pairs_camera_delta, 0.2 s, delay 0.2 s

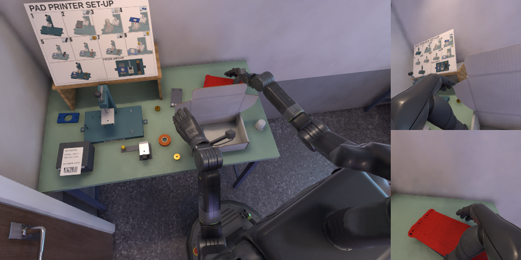R 161 -235 1198, -61 35 71, 2 -89 46, 96, tips 15 -12 123, 21 106 124, 4 106 125, -13 107 122, -28 104 102. L -10 -28 913, 0 -14 99, 59 80 11, 96, tips 15 12 123, 21 -106 124, 4 -106 125, -13 -107 122, -28 -104 102. Base. Camera 1004, 5 -46 -89

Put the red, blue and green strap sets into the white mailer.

R: position x=-2 y=+13 z=+24 rotation rx=+0.1 ry=+0.0 rz=+0.1 thumb thumb_x=+0 thumb_y=+0 thumb_z=+0 index index_x=+0 index_y=+0 index_z=+0 middle middle_x=+0 middle_y=+0 middle_z=+0 ring ring_x=+0 ring_y=+0 ring_z=+0 little little_x=+0 little_y=+0 little_z=+0 | L: position x=+0 y=+0 z=+0 rotation rx=+0.1 ry=+0.0 rz=+0.0 | base forward=+0 left=+0 turn_left=+0.0
